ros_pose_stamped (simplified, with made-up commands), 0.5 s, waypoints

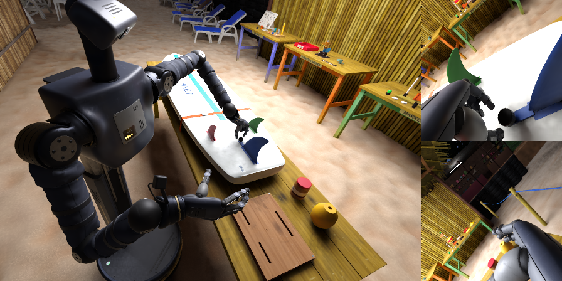R 488 -69 453, 15 98 -10, 99 -15 -1, 96, tips 15 -12 123, 21 106 124, 4 106 125, -13 107 122, -28 104 102. L 397 555 145, 0 0 -100, -62 -78 0, 21, tips 14 -22 124, 15 -72 126, 7 -43 74, -10 -40 66, -21 -39 60. Base. Camera 555 -428 895, -25 73 -64, 91 40 9
right_pose: {position: {x: 0.4878, y: -0.0686, z: 0.4534}, orientation: {x: -0.563, y: -0.482, z: -0.507, w: 0.440}}
right_gripper: {position: 0.0960}
right_thumb: {thumb_x: 0.0149, thumb_y: -0.0120, thumb_z: 0.1231}
right_index: {index_x: 0.0211, index_y: 0.1056, index_z: 0.1242}
right_middle: {middle_x: 0.0039, middle_y: 0.1063, middle_z: 0.1253}
right_ring: {ring_x: -0.0125, ring_y: 0.1067, ring_z: 0.1216}
right_little: {little_x: -0.0281, little_y: 0.1044, little_z: 0.1022}
left_pose: {position: {x: 0.3970, y: 0.5553, z: 0.1448}, orientation: {x: -0.944, y: 0.331, z: -0.001, w: 0.001}}
left_gripper: {position: 0.0208}
left_thumb: {thumb_x: 0.0137, thumb_y: -0.0216, thumb_z: 0.1244}
left_index: {index_x: 0.0153, index_y: -0.0716, index_z: 0.1255}
left_middle: {middle_x: 0.0067, middle_y: -0.0433, middle_z: 0.0737}
left_ring: {ring_x: -0.0097, ring_y: -0.0402, ring_z: 0.0659}
left_little: {little_x: -0.0209, little_y: -0.0387, little_z: 0.0597}
base: {forward: 0.0000, left: 0.0000, turn_left: 0.000}

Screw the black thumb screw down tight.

right_pose: {position: {x: 0.4874, y: -0.0692, z: 0.4525}, orientation: {x: -0.563, y: -0.482, z: -0.507, w: 0.440}}
left_pose: {position: {x: 0.4076, y: 0.5359, z: 0.1428}, orientation: {x: -0.998, y: 0.064, z: 0.001, w: 0.000}}
left_gripper: {position: 0.0204}
left_thumb: {thumb_x: 0.0147, thumb_y: -0.0217, thumb_z: 0.1241}
left_index: {index_x: 0.0150, index_y: -0.0711, index_z: 0.1250}
left_middle: {middle_x: 0.0066, middle_y: -0.0439, middle_z: 0.0731}
left_little: {little_x: -0.0207, little_y: -0.0386, little_z: 0.0598}
base: {forward: 0.0000, left: 0.0000, turn_left: 0.001}
